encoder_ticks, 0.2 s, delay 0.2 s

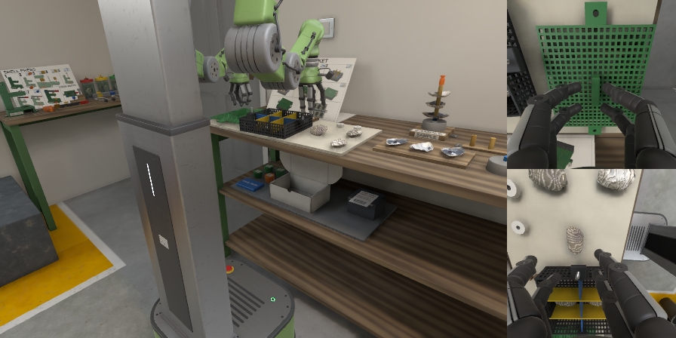R joints -18 -24 80 57 120 149 -47, 448 -72 921, -1 1 -100, -100 -9 0, 81, tips 17 -85 139, 18 12 156, -18 9 156, -18 -59 146. L joints 21 1 54 54 55 -142 -58, 514 363 890, 0 0 -100, 4 100 0, 30, tips 18 23 146, 18 -23 146, -18 -23 146, -18 23 147. Torso joints 720. Base. Camera -502 -716 1180, 65 65 -40, 69 -72 -6
1839,1778,2955,2696,3414,3738,1509,81,17,-85,139,18,12,156,-18,9,156,-18,-59,146,2287,2065,2668,2658,2677,438,1390,30,18,23,146,18,-23,146,-18,-23,146,-18,23,147,720,0,0,2048

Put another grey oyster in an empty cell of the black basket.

2010,1816,2960,2633,3441,3695,1343,81,18,-85,138,18,12,156,-18,9,155,-18,-59,147,2287,2065,2667,2658,2677,438,1390,30,18,23,146,18,-23,146,-18,-23,146,-18,23,147,720,0,0,2048
